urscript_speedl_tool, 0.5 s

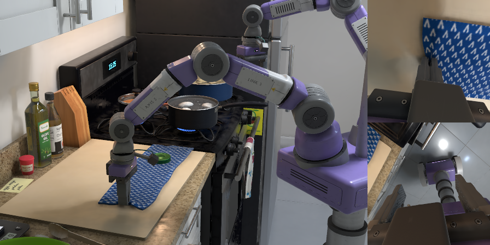R 235 459 1790, 0 100 0, 85 0 52, 94. L -169 706 1357, 0 100 0, 28 0 96, 4. Camera 731, 0 33 95, 100 0 0

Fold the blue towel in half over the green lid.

speedl(in_tool([0.000, 0.000, 0.000, 0.00, 0.00, 0.00]), a=5) # right
rq_move(0) # right
speedl(in_tool([0.005, -0.032, -0.044, 0.00, 0.00, 0.00]), a=5) # left
rq_move(240) # left
